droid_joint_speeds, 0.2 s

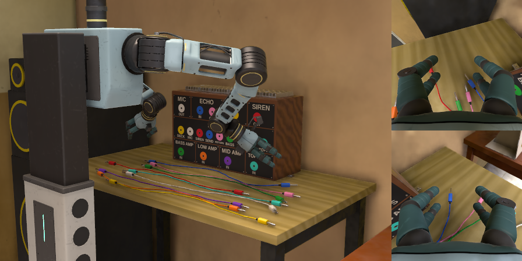R joints 85 44 -127 104 25 -86 -136, 520 -339 115, 55 -61 -57, -74 -67 0, 64, tips 19 -39 131, 19 41 132, -19 41 132, -19 -41 132. L joints 84 32 -119 105 49 -106 -118, 452 268 137, 28 73 -62, 93 -35 0, 64, tips 19 39 131, 19 -41 131, -19 -41 131, -19 41 131. Torso joints 783. Base. Camera -915 -1268 511, 73 66 -18, 67 -75 0

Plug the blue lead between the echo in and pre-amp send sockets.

[-0.34, -0.35, 0.07, -0.91, 0.03, 0.45, -0.01, 0.61, 0.000, 0.038, 0.000, 0.000, -0.030, 0.000, 0.000, -0.030, 0.000, 0.000, 0.030, 0.000, -0.30, -0.46, 0.30, -1.07, 0.37, 0.03, 0.09, 0.61, 0.000, -0.038, 0.000, 0.000, 0.030, 0.000, 0.000, 0.030, 0.000, 0.000, -0.030, 0.000, 0.001, 0.000, 0.000, 0.00]
